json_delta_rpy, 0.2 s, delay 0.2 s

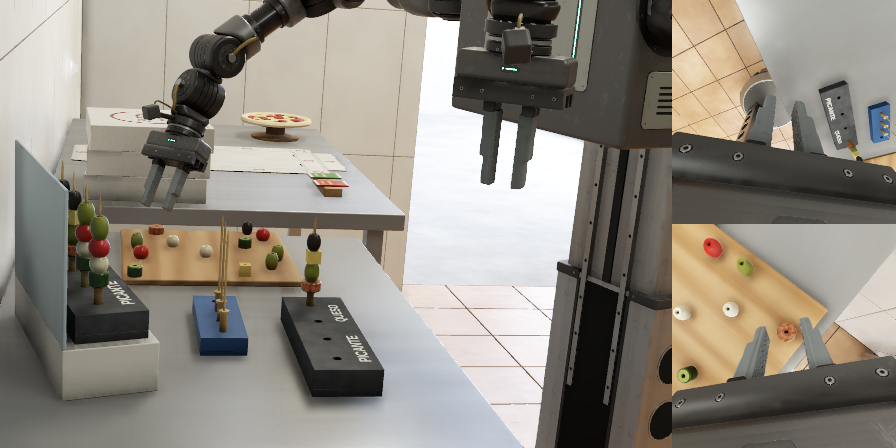R 434 -585 67, 44 25 -86, 50 -87 0, 37. L 420 300 299, 0 0 -100, 57 -82 0, 20. Camera 1108 1099 490, -51 -83 -24, -86 51 7

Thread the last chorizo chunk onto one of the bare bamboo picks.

{"right": {"position": {"x": 2.2, "y": 1.5, "z": -7.3}}}
